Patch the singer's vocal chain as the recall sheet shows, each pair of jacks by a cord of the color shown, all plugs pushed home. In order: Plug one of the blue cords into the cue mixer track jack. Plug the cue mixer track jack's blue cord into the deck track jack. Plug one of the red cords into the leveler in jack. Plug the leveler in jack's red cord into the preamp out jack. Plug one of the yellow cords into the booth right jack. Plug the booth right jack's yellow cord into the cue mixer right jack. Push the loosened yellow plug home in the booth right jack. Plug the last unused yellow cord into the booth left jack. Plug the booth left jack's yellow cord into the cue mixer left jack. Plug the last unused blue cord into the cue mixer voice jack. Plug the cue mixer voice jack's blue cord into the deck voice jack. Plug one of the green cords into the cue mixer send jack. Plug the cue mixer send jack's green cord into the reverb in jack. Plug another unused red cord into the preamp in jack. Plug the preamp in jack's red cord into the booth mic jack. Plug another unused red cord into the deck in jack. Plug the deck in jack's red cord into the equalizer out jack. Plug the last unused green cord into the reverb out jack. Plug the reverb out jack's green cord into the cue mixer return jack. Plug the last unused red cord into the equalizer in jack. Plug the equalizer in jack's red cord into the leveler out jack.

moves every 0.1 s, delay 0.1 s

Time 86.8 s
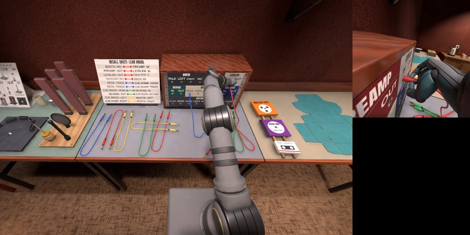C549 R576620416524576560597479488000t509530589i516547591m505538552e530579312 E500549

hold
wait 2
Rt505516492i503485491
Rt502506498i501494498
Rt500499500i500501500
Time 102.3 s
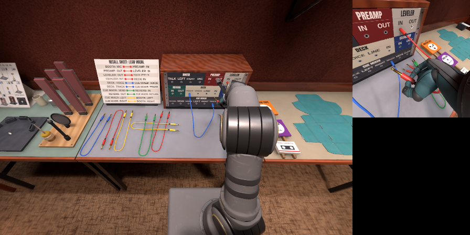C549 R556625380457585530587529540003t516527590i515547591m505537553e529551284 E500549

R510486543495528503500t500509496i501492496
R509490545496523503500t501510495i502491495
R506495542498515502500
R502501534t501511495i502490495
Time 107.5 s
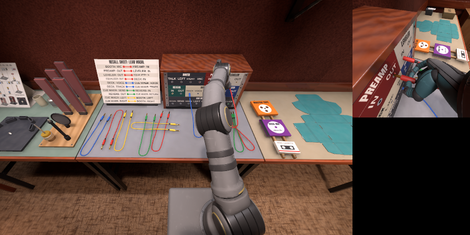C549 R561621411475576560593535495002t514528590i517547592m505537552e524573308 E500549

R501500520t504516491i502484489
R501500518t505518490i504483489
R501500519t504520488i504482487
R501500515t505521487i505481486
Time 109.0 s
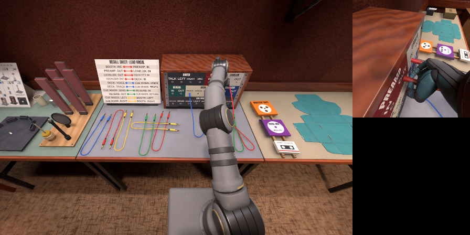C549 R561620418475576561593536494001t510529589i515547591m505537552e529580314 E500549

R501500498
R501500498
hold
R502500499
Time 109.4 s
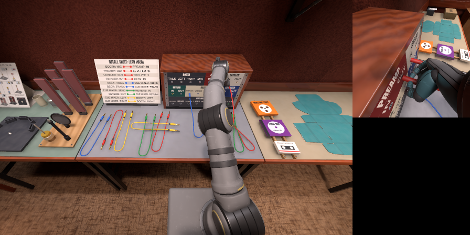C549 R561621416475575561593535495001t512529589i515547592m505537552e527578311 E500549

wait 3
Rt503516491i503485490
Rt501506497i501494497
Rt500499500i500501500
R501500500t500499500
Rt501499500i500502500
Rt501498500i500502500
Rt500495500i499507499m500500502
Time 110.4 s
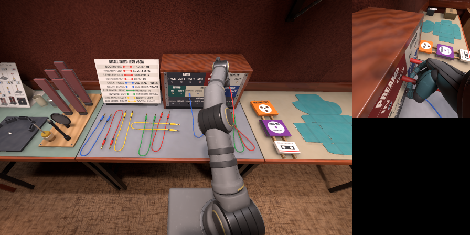C549 R561621416475575560593535495004t512527590i515549592m505537552e527577311 E500549

Rt501491501i499509500m500500505
Rt501494500i499508500m500498506
Rt502499500i499507500
Rt501502500i499506500m500499505
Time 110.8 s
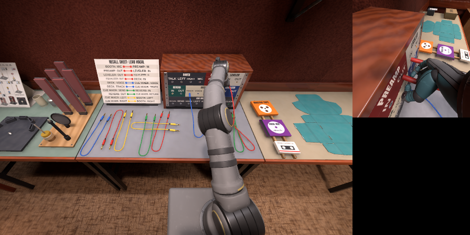C549 R561620416474575560593535495014t513519591i515554591m505537556e527577311 E500549

Ri499507500m500499505
Rm500500505
Ri499507501m500501505
Rm500501506
R505500499i499507501m500501506
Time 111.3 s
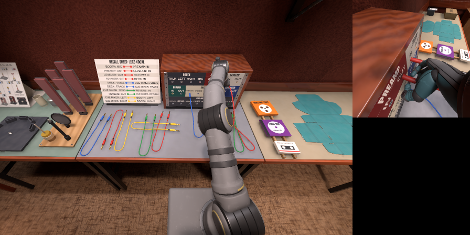C549 R560620416474575561593535495013t514521591i514557591m505535559e527577311 E500549

R506497497m500502507
R508493493i499505500m500503506
R508487487m500503505
R509479476i499502500m500501499
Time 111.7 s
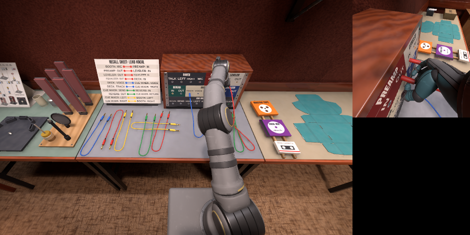C549 R561619415475576561593535495015t514521591i514560592m505537565e527576310 E500549

R508475464500499500500i500499500m500499497
R506475452i500496500m500499496
R504478443
R502482438i500497500
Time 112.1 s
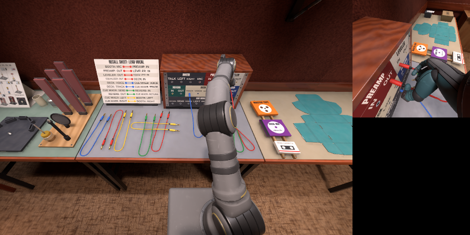C549 R563612405475575561594535496016t514521590i514561592m505537564e524566301 E500549

R501485436i500498500
R500488442
R500491451e506477453
R500494465
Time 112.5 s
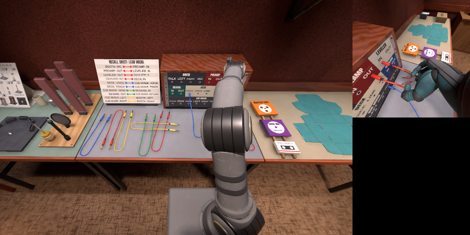C549 R564606385474575561594535496014t514521591i514558592m505537563e523552283 E500549

R500497476
R501498487
R501499494
hold
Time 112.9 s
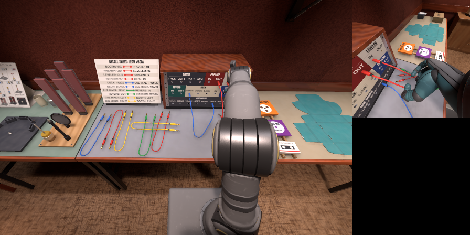C549 R563605375474575561593535496014t514521590i514558592m505537563e525548273 E500549

R500500500
hold
hold
B500503500
B500513500
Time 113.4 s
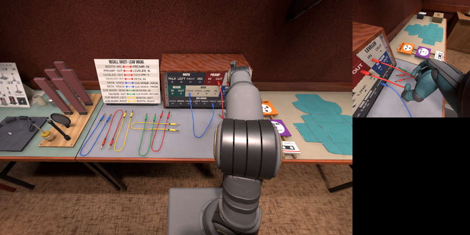C549 R564605375474575560593535496014t514521590i514558592m505537563e525548272 E500549

B501528500
B501543500
B501554500
B501561500
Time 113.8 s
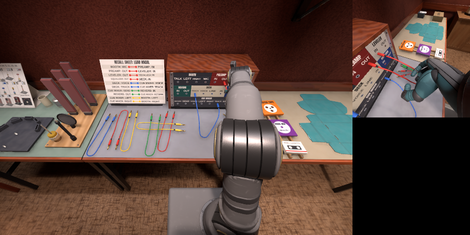C549 R563605375474575560593535496014t514521590i514558592m505537563e528548272 E500549

B501565500
B501565501
B501561501
B501553500
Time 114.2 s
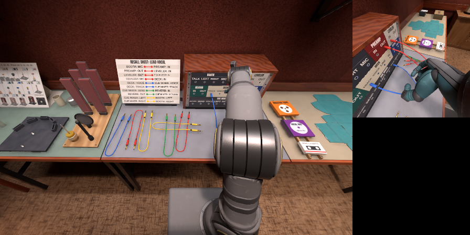C549 R564605375474576560594535496014t514521590i514558592m505537563e529548272 E500549

B501542500
B500527500
B500512500
hold
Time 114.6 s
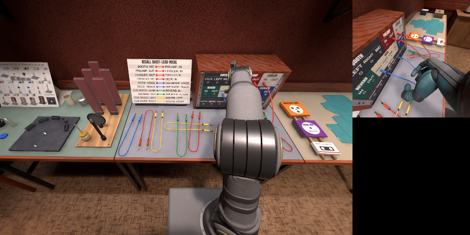C549 R564605375475576560594535496014t514521590i514558592m505537563e527548272 E500549

hold
hold
hold
hold
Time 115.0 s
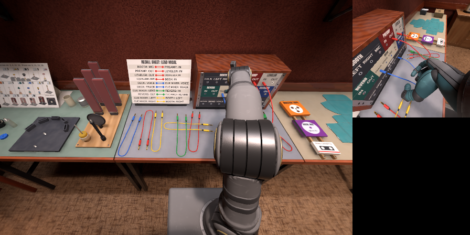C549 R563605375474575560593535496014t514521590i514558592m505537563e525548272 E500549

hold
R496504499499501499500
R490509498499503499500
R481518495497507497500
R476525494496510496500
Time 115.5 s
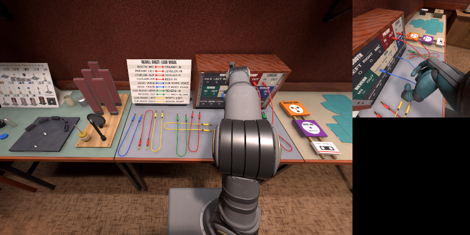C549 R562606374475576560594535495014t514521590i514558592m505537563e524548272 E500549

R473532493494514495500
R474536493493516494500
R477538494492517494500
R480538495491517495500
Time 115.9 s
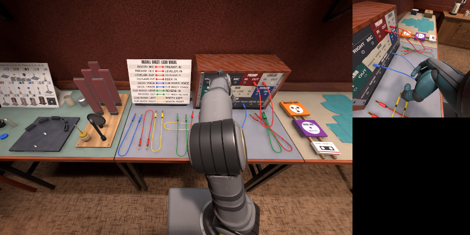C549 R555615372487580559594529480014t514521590i514558592m505537563e514552275 E500549

R484537496490517495500
R487537497490518496500
R488537497490518496500
R489537497490518497500
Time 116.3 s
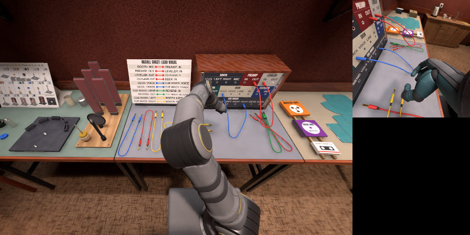C549 R549627370503586551589520460014t514521590i514558592m505537563e503562283 E500549

R489537497490517497500
R490538498490517498500
R490540498490517498500
R490543499490517499500
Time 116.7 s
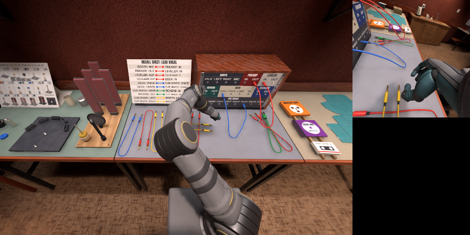C549 R546640369516591539580512441014t514521590i514558592m505537563e498573292 E500549

R492547500490517499500
R494550501490516500500
R498547502492513501500
R501539502495508501500
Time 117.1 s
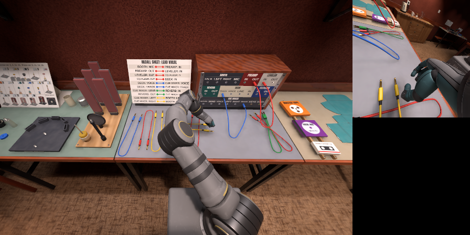C549 R543655368524594525567503426014t514521590i514558592m505537563e499586302 E500549

R503528502
R503518501
R502511501
R502506501
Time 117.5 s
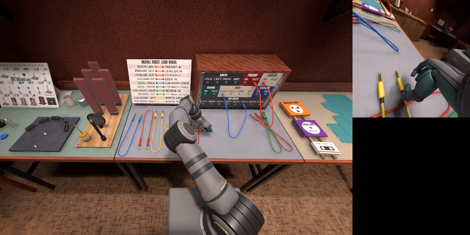C549 R543666369525595519561500421014t514521590i514558592m505537563e501594307 E500549

hold
hold
hold
R502502501t500497500i500503500
R503505502t500495500i500505500
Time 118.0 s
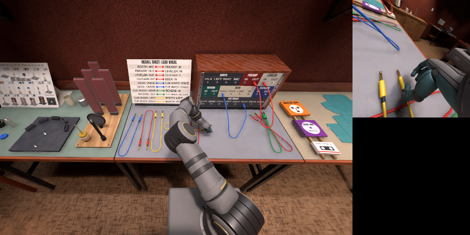C549 R543668369524595519561500421014t514521590i514558592m505537563e502595308 E500549

R505510504500499500500
R507513506500498500500
R507516506500497500500
R507516504
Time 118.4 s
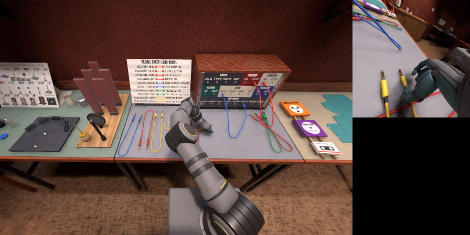C549 R544670370524595519562500422021t514516590i514562592m505537563e503597309 E500549

R505515502
R503511501
R501508500
R501505500
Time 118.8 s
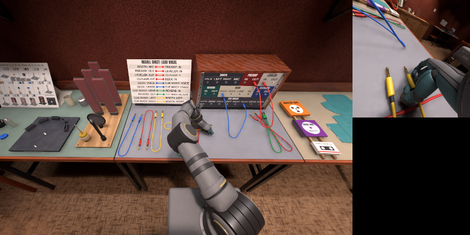C549 R546675371524595519563500423021t514516590i514562592m505537563e504600310 E500549

hold
Ri499500500
hold
Rt499500500
hold
Rt499500501i499501501
Rt500505501i500496501
hold
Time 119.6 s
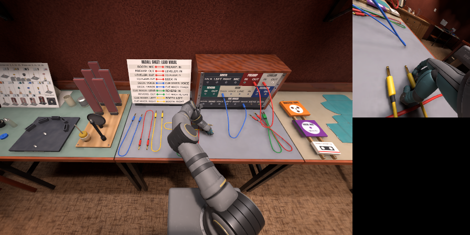C549 R546676372524595520564500423021t514516590i514562591m505537563e504601310 E500549

Ri500495500
Rt500503500i501495500
Ri501495500
Rt500502500i501495500
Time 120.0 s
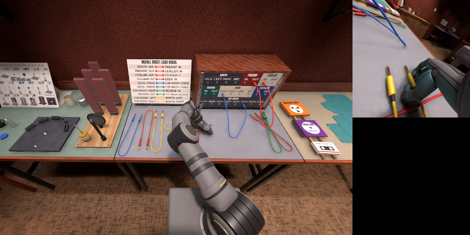C549 R546676372524595520564500423014t514520590i514556591m505537563e504601310 E500549

Rt500503500i500495500
Rt500504500i500495500
Rt500502500i500497500
Rt500503499i501497498m500500499
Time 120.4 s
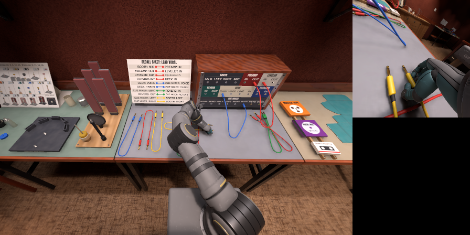C549 R546676372524595520563500423009t515522590i515551592m505537563e504601310 E500549

Rt500506498i501494497m500500497
Rt500509496i502491495
Rt500508497i501492496m500500497
Rt500509498i501492497m500500497
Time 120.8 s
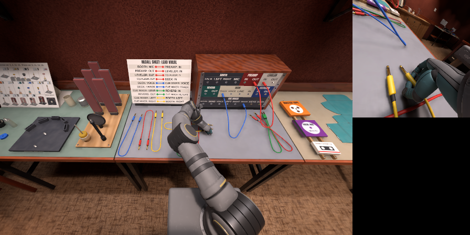C549 R546676371524595520563500423004t515526589i516548590m505537560e504601310 E500549

Rt500506499i501495499
Ri501494498m500500497
Rt500508498i501493497
Rt501509497i502492496m500500498
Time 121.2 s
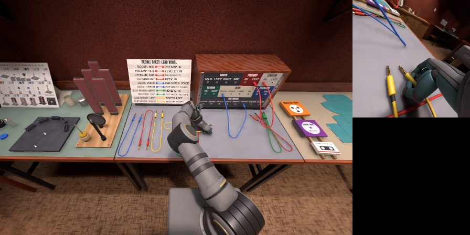C549 R546676371524595520563500423004t515527589i516548591m506537556e504601310 E500549

Rm500500498
Rt501510496i502490495m500500498
Rm500500498
hold
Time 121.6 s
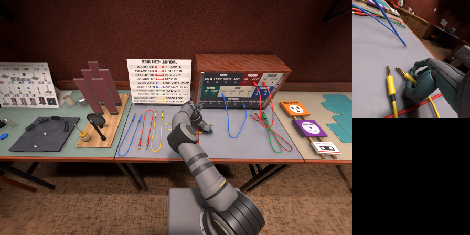C549 R546676371524595520563500423002t515527589i521547591m506537554e504601310 E500549

hold
hold
Rt503510497i495491495m500501499
R501500499502500498500
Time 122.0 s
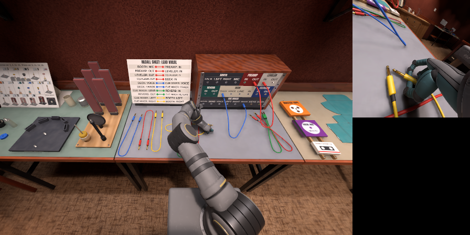C549 R546676371524595520563500423001t514528589i522546591m506537553e504601310 E500549

R501500499506500493500
R500500499510500488500
R500501500513499485500
R500501500514500483500
